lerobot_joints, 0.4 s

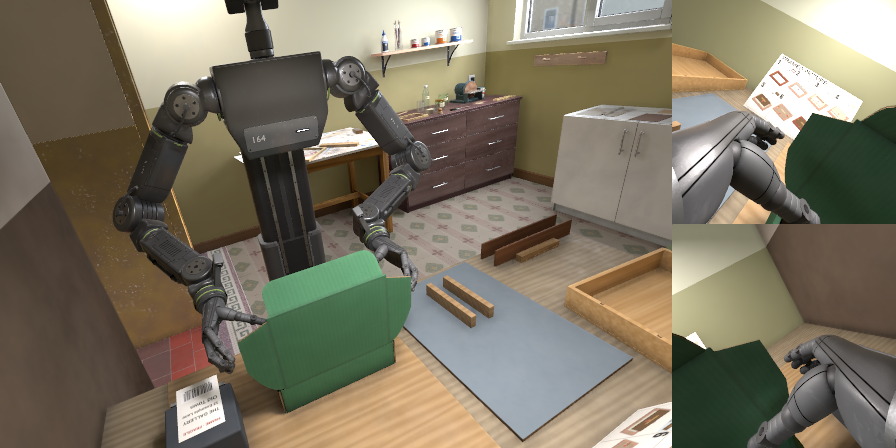R joints -3 41 -30 101 135 21 -19, 520 -214 998, 63 70 -34, 74 -67 0, 81, tips 13 -10 103, 18 89 104, 3 90 105, -11 90 102, -24 88 86. L joints 10 36 -60 107 130 53 -12, 483 93 998, 69 -64 -35, -68 -73 0, 81, tips 12 10 103, 18 -88 105, 3 -90 105, -11 -90 102, -24 -87 86. Torso joints 918. Base. Camera 1050 -178 1442, -86 27 -43, 35 93 -13
{"right_j1.pos": -3.0, "right_j2.pos": 40.7, "right_j3.pos": -29.5, "right_j4.pos": 100.8, "right_j5.pos": 135.1, "right_j6.pos": 20.6, "right_j7.pos": -18.5, "right_grip.pos": 100, "right_thumb_x.pos": 12.9, "right_thumb_y.pos": -10.4, "right_thumb_z.pos": 103.3, "right_index_x.pos": 17.7, "right_index_y.pos": 88.8, "right_index_z.pos": 104.2, "right_middle_x.pos": 3.3, "right_middle_y.pos": 89.9, "right_middle_z.pos": 105.3, "right_ring_x.pos": -10.7, "right_ring_y.pos": 89.8, "right_ring_z.pos": 102.4, "right_little_x.pos": -23.7, "right_little_y.pos": 88.0, "right_little_z.pos": 85.7, "left_j1.pos": 10.3, "left_j2.pos": 36.1, "left_j3.pos": -59.8, "left_j4.pos": 106.7, "left_j5.pos": 129.8, "left_j6.pos": 53.1, "left_j7.pos": -12.4, "left_grip.pos": 100, "left_thumb_x.pos": 12.5, "left_thumb_y.pos": 10.3, "left_thumb_z.pos": 103.2, "left_index_x.pos": 17.9, "left_index_y.pos": -87.7, "left_index_z.pos": 104.7, "left_middle_x.pos": 3.2, "left_middle_y.pos": -89.7, "left_middle_z.pos": 105.3, "left_ring_x.pos": -10.7, "left_ring_y.pos": -89.8, "left_ring_z.pos": 102.2, "left_little_x.pos": -23.6, "left_little_y.pos": -86.8, "left_little_z.pos": 86.4, "t1.pos": 917.7, "forward.pos": 0.0, "left.pos": 0.0, "turn_left.pos": 0.0}

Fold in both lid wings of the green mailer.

{"right_j1.pos": 5.8, "right_j2.pos": 41.6, "right_j3.pos": -33.7, "right_j4.pos": 92.8, "right_j5.pos": 138.3, "right_j6.pos": 12.3, "right_j7.pos": -18.6, "right_grip.pos": 100, "right_thumb_x.pos": 13.1, "right_thumb_y.pos": -9.7, "right_thumb_z.pos": 103.6, "right_index_x.pos": 17.6, "right_index_y.pos": 88.7, "right_index_z.pos": 104.4, "right_middle_x.pos": 3.2, "right_middle_y.pos": 90.0, "right_middle_z.pos": 105.2, "right_ring_x.pos": -10.7, "right_ring_y.pos": 89.6, "right_ring_z.pos": 102.3, "right_little_x.pos": -23.8, "right_little_y.pos": 88.1, "right_little_z.pos": 86.0, "left_j1.pos": 15.6, "left_j2.pos": 36.5, "left_j3.pos": -59.6, "left_j4.pos": 101.5, "left_j5.pos": 133.6, "left_j6.pos": 44.7, "left_j7.pos": -12.4, "left_grip.pos": 100, "left_thumb_x.pos": 12.6, "left_thumb_y.pos": 9.6, "left_thumb_z.pos": 103.2, "left_index_x.pos": 18.0, "left_index_y.pos": -88.3, "left_index_z.pos": 104.3, "left_middle_x.pos": 3.3, "left_middle_y.pos": -89.9, "left_middle_z.pos": 105.2, "left_ring_x.pos": -10.8, "left_ring_y.pos": -89.8, "left_ring_z.pos": 102.2, "left_little_x.pos": -23.9, "left_little_y.pos": -87.6, "left_little_z.pos": 85.9, "t1.pos": 917.7, "forward.pos": 0.0, "left.pos": 0.2, "turn_left.pos": 0.0}
